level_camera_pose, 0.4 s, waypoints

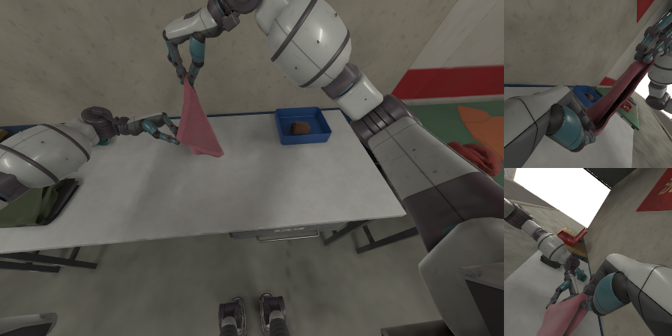R -185 238 488, -28 96 3, -95 -28 16, 0, tips 20 49 154, 31 63 155, 7 63 154. L -281 451 458, 80 40 -46, -50 0 -87, 0, tips 22 -46 154, 31 -63 155, 6 -51 149. Base. Head -6 54. Camera 1485, 0 81 58, 100 0 0
R454560372472596503405472516000t500500500i500500500m500500500 L430613365580540454450500413000t500500500i500500500m500500500 B500500500 E500500

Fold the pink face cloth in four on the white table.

R458562371474596505408474530000t507540480i497474487m500488494 L427610364578552464457501410000t504461482i497527487m500501499 E501500
